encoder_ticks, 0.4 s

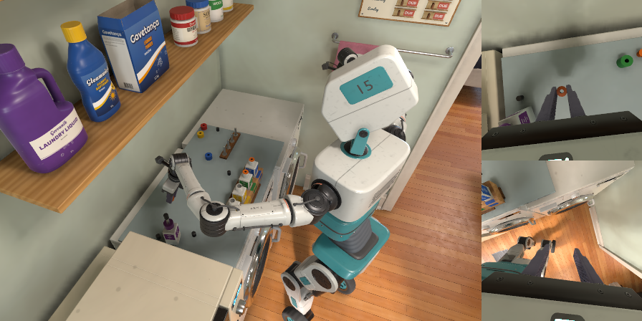R joints 126 62 -87 115 -58 113 -120, 330 -280 300, 0 0 -100, 0 -100 0, 62. L joints 103 63 -108 81 -97 73 -132, 570 481 99, 28 16 -95, 48 -88 0, 24. Torso joints 360. Base. Camera -233 782 1121, 53 -46 -71, -67 -74 -1
3481,2758,1060,3359,1388,3337,685,62,3225,2763,823,2968,944,2874,546,24,360,0,0,2048

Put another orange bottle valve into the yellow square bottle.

3481,2758,1060,3359,1388,3337,685,62,3295,2829,860,3245,938,2986,663,0,360,0,0,2048
